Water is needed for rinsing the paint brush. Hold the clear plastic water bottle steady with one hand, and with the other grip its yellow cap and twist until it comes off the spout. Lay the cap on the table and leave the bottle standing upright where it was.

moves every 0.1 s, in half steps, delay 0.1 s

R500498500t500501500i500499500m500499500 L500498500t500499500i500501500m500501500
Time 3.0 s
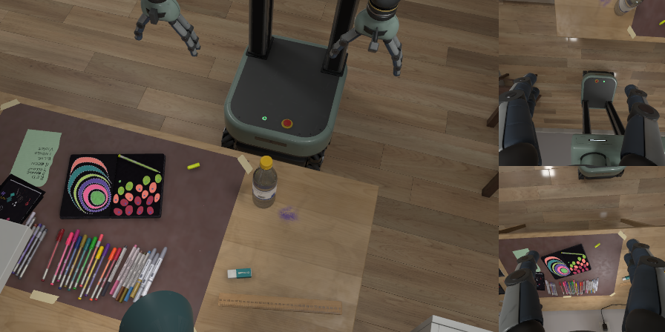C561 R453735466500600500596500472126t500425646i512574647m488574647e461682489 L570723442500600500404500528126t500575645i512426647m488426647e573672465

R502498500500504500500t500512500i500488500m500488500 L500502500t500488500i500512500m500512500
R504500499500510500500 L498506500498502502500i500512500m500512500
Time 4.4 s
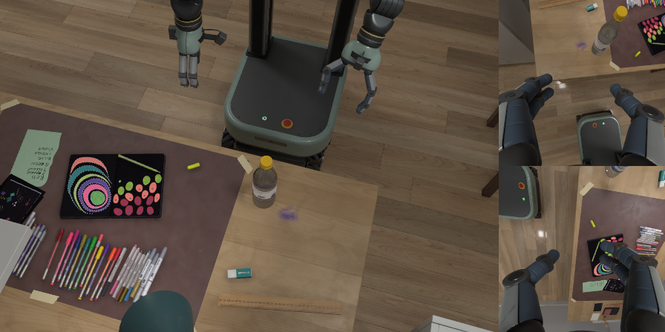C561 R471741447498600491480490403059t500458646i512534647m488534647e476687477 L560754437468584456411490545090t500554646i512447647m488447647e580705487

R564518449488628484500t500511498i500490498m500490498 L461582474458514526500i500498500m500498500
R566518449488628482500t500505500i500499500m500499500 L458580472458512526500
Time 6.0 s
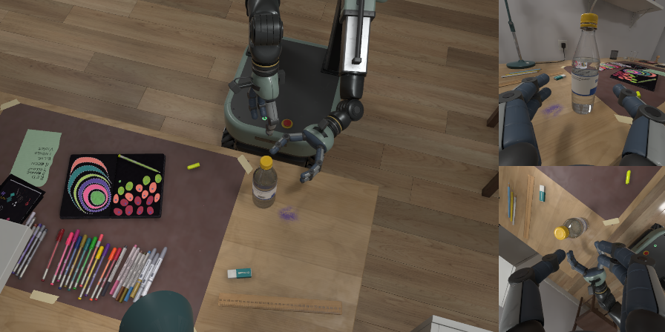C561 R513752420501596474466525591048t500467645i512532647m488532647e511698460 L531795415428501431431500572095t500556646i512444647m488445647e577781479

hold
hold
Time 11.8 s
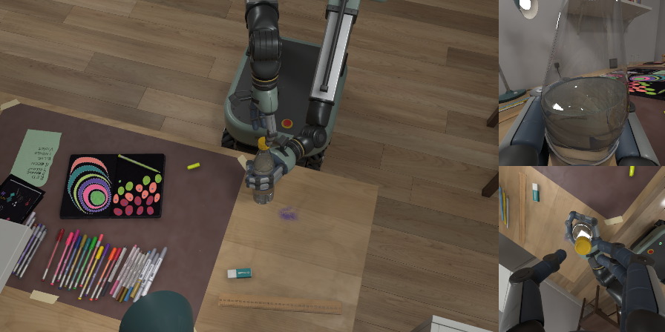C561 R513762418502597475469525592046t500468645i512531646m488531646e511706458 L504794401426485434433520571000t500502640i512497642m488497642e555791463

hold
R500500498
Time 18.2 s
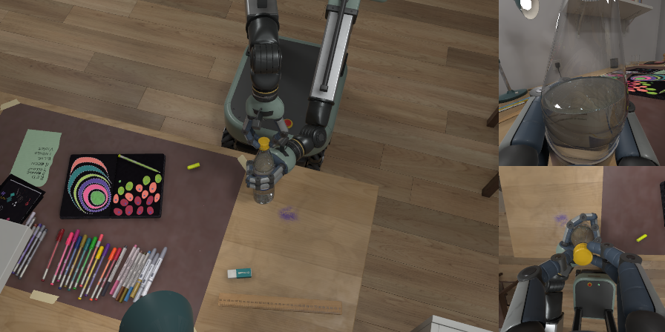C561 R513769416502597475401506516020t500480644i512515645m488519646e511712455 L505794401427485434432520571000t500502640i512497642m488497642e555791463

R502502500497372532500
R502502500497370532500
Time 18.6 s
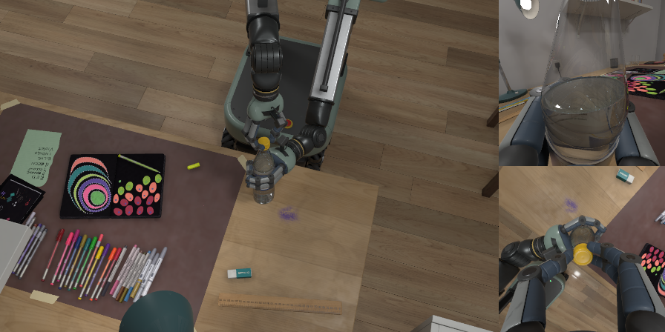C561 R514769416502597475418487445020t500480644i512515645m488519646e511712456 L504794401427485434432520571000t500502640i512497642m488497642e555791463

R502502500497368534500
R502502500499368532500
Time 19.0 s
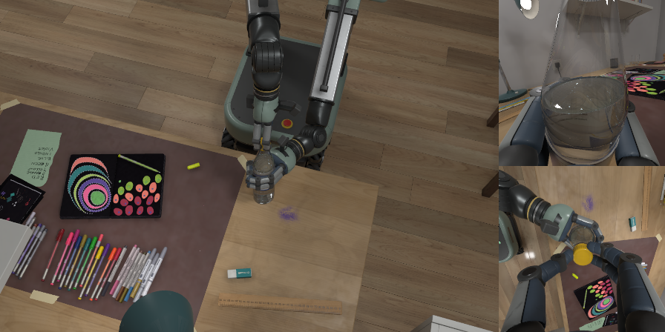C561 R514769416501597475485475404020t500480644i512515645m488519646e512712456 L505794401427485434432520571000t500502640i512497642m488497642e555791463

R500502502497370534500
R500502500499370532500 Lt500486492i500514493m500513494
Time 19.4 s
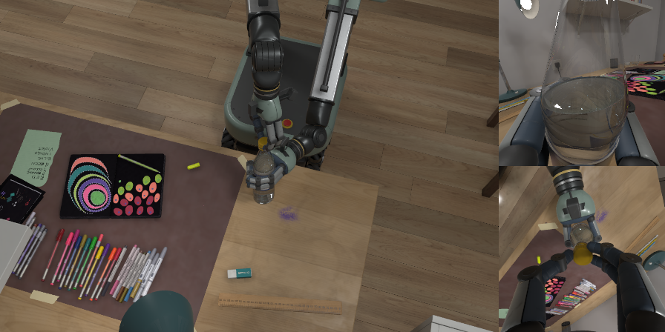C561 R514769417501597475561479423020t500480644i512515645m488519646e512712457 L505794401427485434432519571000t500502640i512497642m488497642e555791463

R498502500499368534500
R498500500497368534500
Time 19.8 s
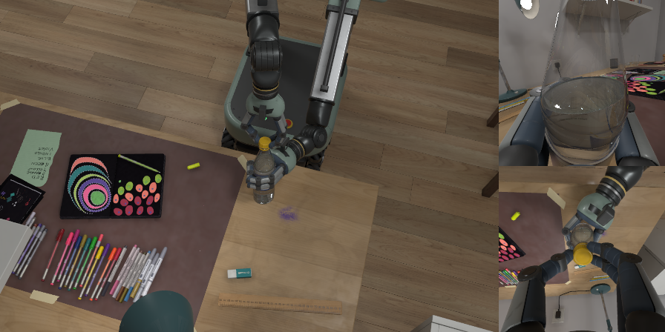C561 R514769417502597475599496490020t500480644i512515645m488519646e511712457 L505794401427485434432519571000t500502640i512497642m488497642e555791463

R496500497499370534500
R498500498499368534500
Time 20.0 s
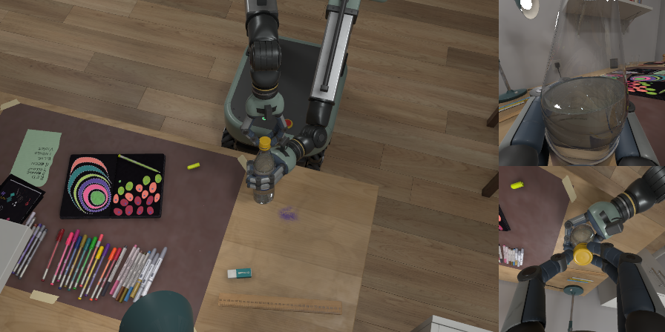C561 R513769417502597475596506529020t500480644i512515645m488519646e511712457 L505794401427485434432519571000t500502640i512497642m488497642e555791463

R498500498497368534500
R498500498497374532500
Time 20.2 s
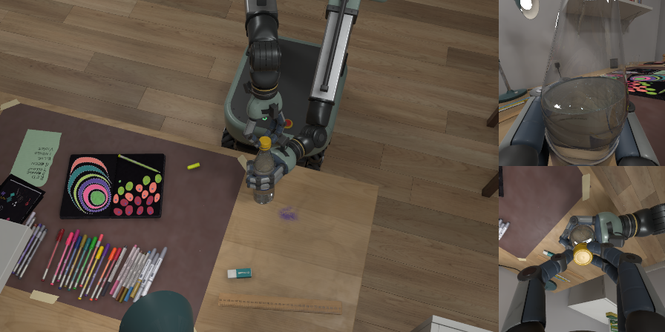C561 R513768417502597475576515563020t500480644i512515645m488519646e511712457 L505794401427485434432519571000t500502640i512497642m488497642e555791463

R498500498498396528500i500475489m500469486
R498500498499424520500
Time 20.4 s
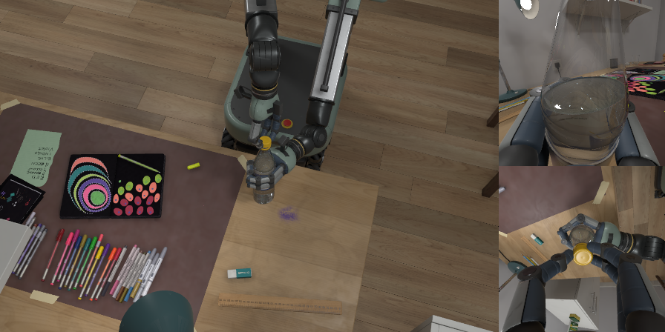C561 R513768417502597475546521586020t500481644i512515645m488519646e510712457 L505794401427485434432520571000t500502640i512497642m488497642e555791463

R500496498500456512500
R500490500
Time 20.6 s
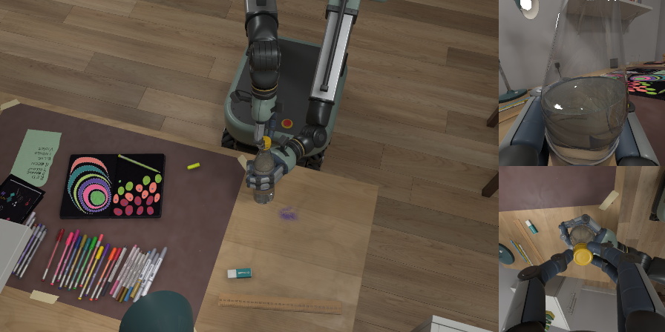C561 R513768417502597475525524594020t500481644i512515646m488519646e510711457 L505794401427485434432520571000t500502640i512497642m488497642e555791463

R499482504
R499474506
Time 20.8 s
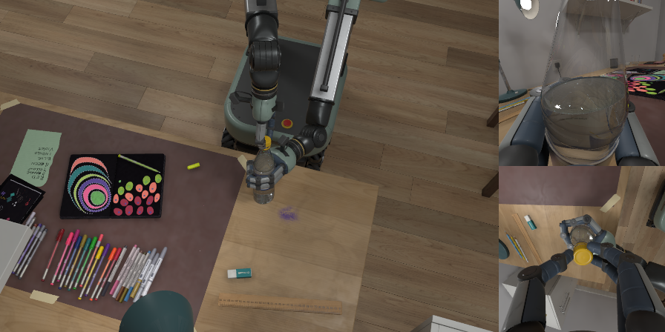C561 R513767417502597475521524595020t500481644i512515646m488519647e511711457 L505794401427485434432520571000t500502640i512497642m488497642e555791463

R499470508
R499472506
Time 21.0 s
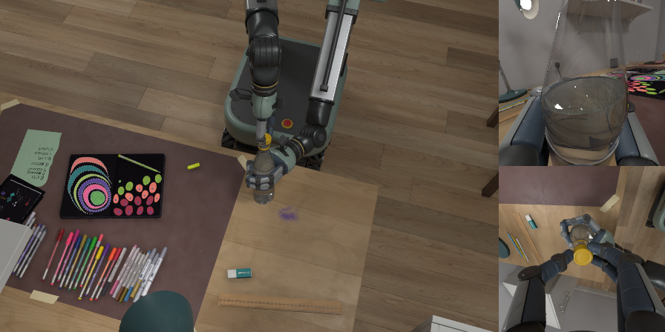C561 R513765418502597475520524595020t500481644i512515646m488520647e511709457 L504794401427485434432520571000t500502640i512497642m488497642e555791463

R499482504
hold
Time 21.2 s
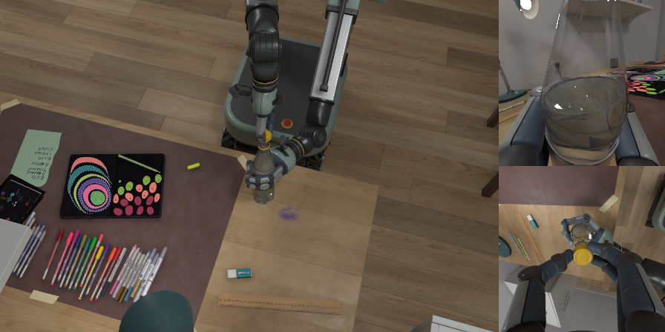C561 R513763418502597475520524595020t500481644i512515646m488520647e511707458 L504794401427485434432520571000t500502640i512497642m488497642e555791463

R498498500
hold
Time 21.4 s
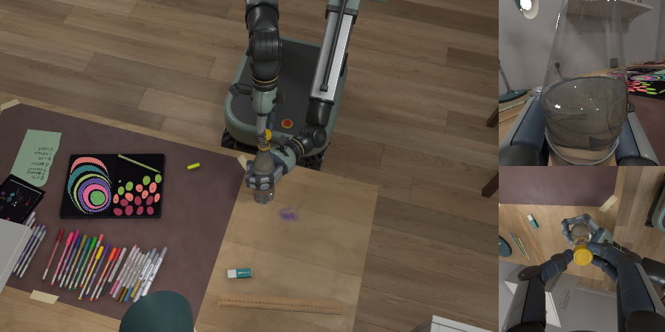C561 R513762418502597475521524595020t500481644i512515646m488520647e511706458 L504794401427485434432520571000t500502640i512497642m488497642e555791463

hold
R500498502500504500500 L501508496504500503500
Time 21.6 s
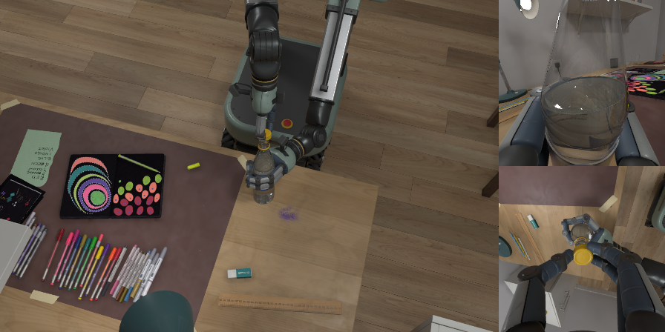C561 R513762418502597475521524595020t500481644i512515646m488520647e510706458 L504794401427485434432520571000t500502640i512497642m488497642e555791463

R499498504500510498500 L501508490508500503500
R501498508503522496500 L503508482516500504500
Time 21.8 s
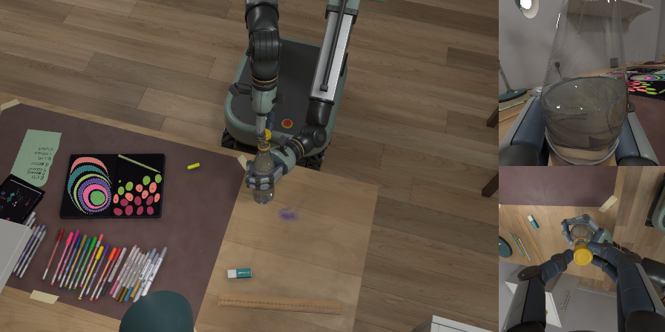C561 R513762418501597475522524595020t500481644i512515646m488520647e510706458 L504794401427486434432519571000t500502640i512497642m488497642e555791463

R500500514503532494500 L502508474524500503500
R501500520505546491500 L503508468528500504500
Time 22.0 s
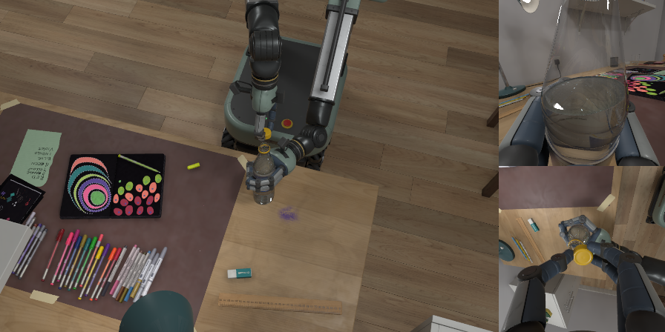C561 R513762419501597476529523593020t500481644i512515646m488520647e511706459 L505794399427489433432515572000t500502640i512497642m488497642e555790462

R501500524508556489500 L503508468528500504500
R502498529508562489500 L504506474524500503500
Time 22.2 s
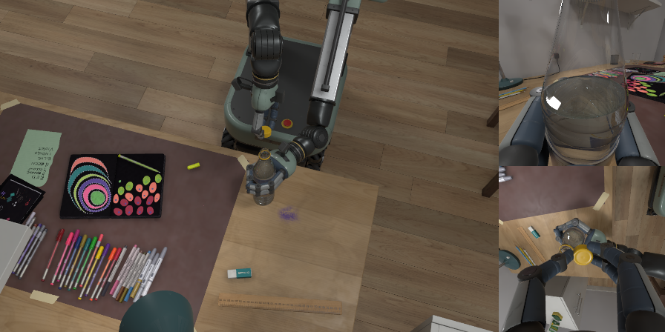C561 R513762421500597477542521588020t500481644i512515646m488520647e511706460 L505795397427494432432508573000t500502640i512497642m488497642e555788460

R502498529508564489500 L503502482516500502500
R502498531508564489500 L501500490
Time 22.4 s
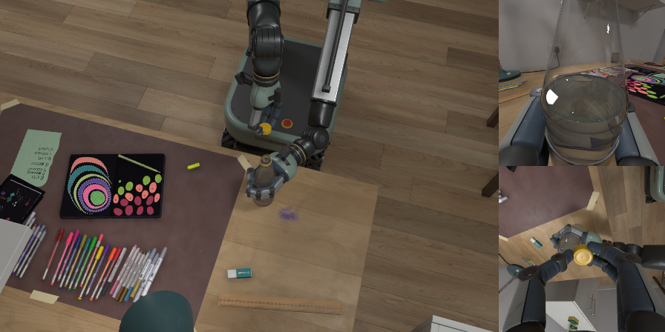C561 R513762423500598480559517579020t500481644i512515646m488520647e511706460 L505796394426499432432502573000t500502640i512497642m488497642e555786458

R500498528510564489500 Lt500490494i500510495m500510495
R500498528510566489500 Lt500496498i500503498m500504498
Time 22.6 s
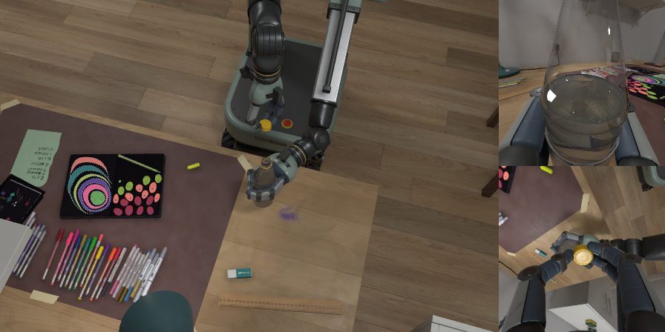C561 R513762426499598482573513567020t500481644i512515646m488520647e512706462 L505796394426500432432501574000t500503640i512497642m488497642e555785457

R502498529508564489500 Lt500501500i500499500m500499500
R502498527506556489500 Lt500503500i500497500m500497500
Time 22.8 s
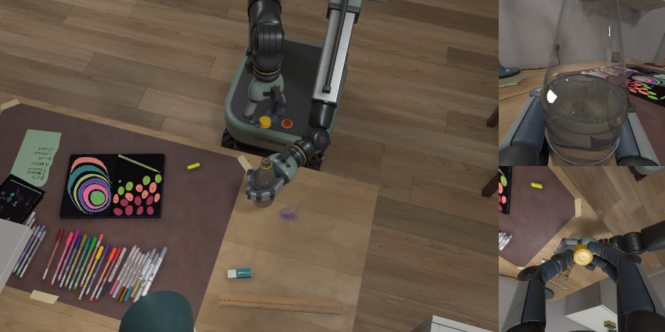C561 R513762429499599485585509551020t500481644i512515646m488520647e512705462 L505796393427500432432501573000t500504640i512496642m488496642e555785457

R501498522505548491500 Lt500504500i500496500m500496500
R500498516505534493500 L500498502502500500500t500521503i500480502m500479502
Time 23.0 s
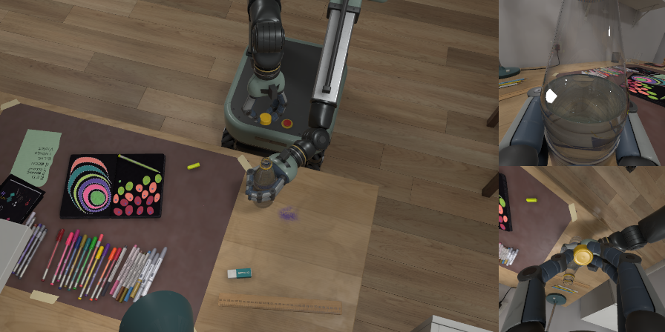C561 R513762431500599487593505536020t500481644i512515646m488520647e512705464 L505796393427500432432501573000t500506641i512494643m488494643e555785457

R499498510503522496500 Lt500539504i500462503m500465503
R499498506502512498500 Lt500554500i500451501m500449500
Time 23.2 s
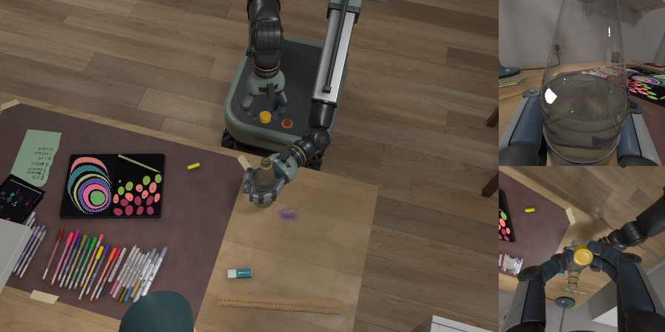C561 R513762432501599488596503527020t500481644i512515646m488520647e511705464 L505796394427500432432500573016t500517643i512484644m488484644e555785457

Rm500468484 Lt500535500i500468501m500467501
Lt500513500i500486500m500485500
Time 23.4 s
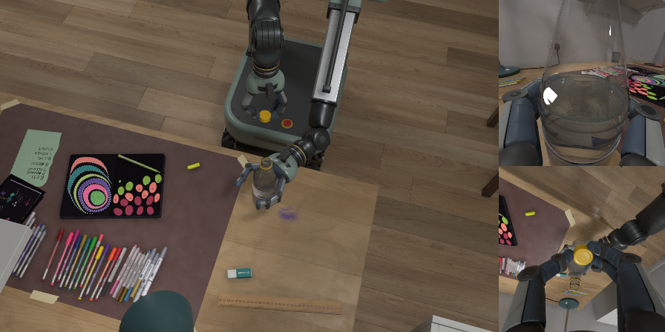C561 R513762433501599488597502523020t500481644i512515646m488520647e511705465 L505796394427500432432500573081t500551645i512453646m488454646e555785457

Lt500498502
hold
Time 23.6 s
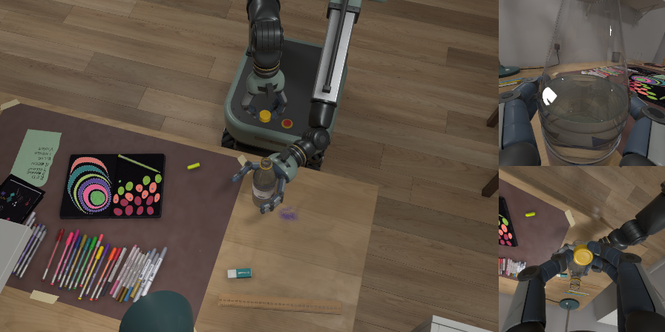C561 R513762433501599489597502523020t500481644i512515646m488519647e511705464 L505796394427500432432500573094t500557644i512446646m488446646e555785457

hold
Lt500499500
hold
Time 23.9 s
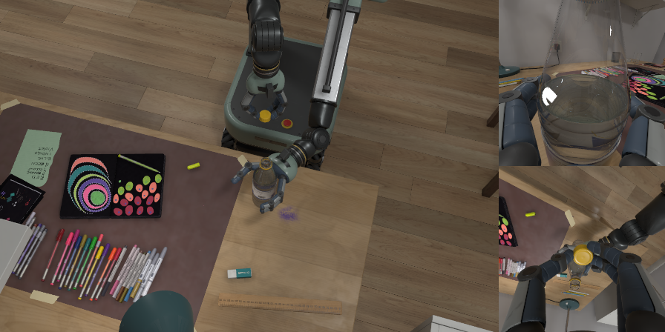C561 R513762433501599489597502523020t500481644i512515646m488519647e511705464 L505796394427500432432500573090t500554646i512447646m488447646e555785457

R500498502
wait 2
Lt500496500i500506501m500506501
hold
Li500505500m500505500
